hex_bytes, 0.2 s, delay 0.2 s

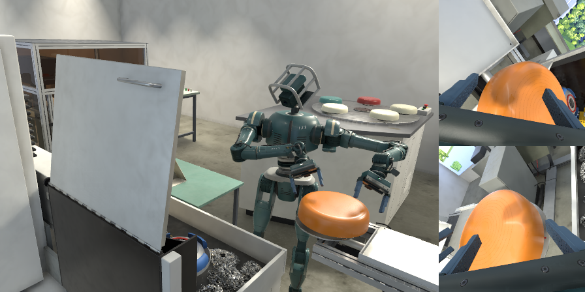R 407 622 1326, 5 55 -83, -85 46 25, 110. L 622 622 1198, -43 64 -64, -88 -46 13, 110. Base. Camera 1747, 1 32 95, 100 -3 0

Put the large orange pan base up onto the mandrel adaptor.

7F980E84A8008008000007F580884C7F58057F9000800800800
